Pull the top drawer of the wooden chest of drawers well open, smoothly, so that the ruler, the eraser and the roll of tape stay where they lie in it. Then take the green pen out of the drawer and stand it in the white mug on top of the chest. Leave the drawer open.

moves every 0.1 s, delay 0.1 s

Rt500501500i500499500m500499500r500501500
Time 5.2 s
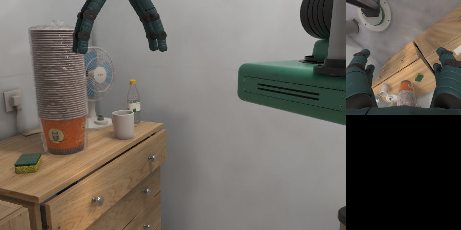C514 R476504397500600500414500450126t518426647i518574647m482574647r482426647e539401411

R500504505500499501500t500512500i500488500m500488500r500512500
R500510514501498502500
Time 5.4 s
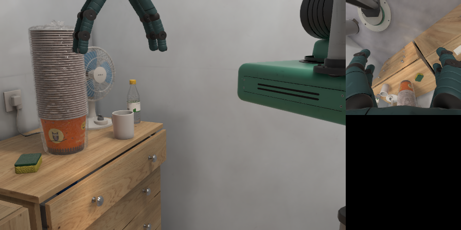C514 R476504397500600500414500450126t518427647i518572647m482572647r482428647e539401411

R499518527501497504500t500510499i500490499m500490499r500510499
R498525538502496506500t500506499i500490499m500490499r500510499
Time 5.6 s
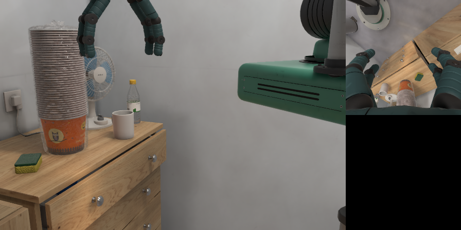C514 R476506401498600501414499448109t518437647i518562647m482562647r482438647e539401412

R499531546502495507500t500506500i500489500m500489500r500511500
R499533548503494508500t500506500i500488500m500488500r500512500
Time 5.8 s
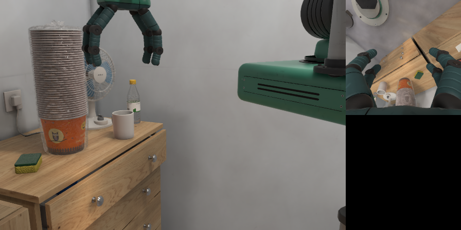C514 R476512409494600502416496446099t518441646i518557646m482557646r482443646e538401414

R499533549503494508500t500506500i500488500m500488500r500512500
R500533549503494509500t500507500i500488500m500488500r500512500
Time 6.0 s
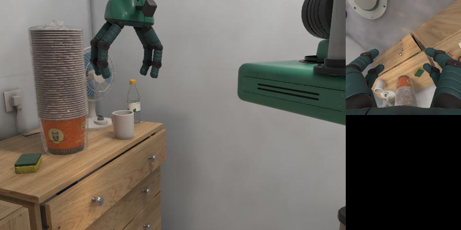C514 R475518419488599503419492442088t518445646i518549647m482549647r482451647e536402418

R501534549503494509500t500508500i500488500m500488500r500512500
R501534549504494509500t500509500i500488500m500488500r500512500
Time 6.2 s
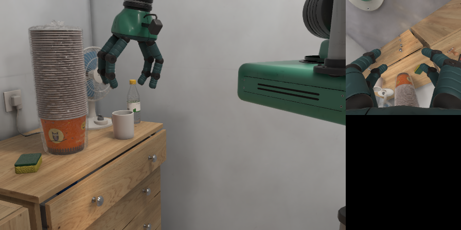C514 R475525429482598504422488439077t518450646i518542647m482542647r482458647e533403422

R501534548504495508500t500509500i500489500m500489500r500511500
R501534549505495508500t500509500i500495500m500495500r500505500
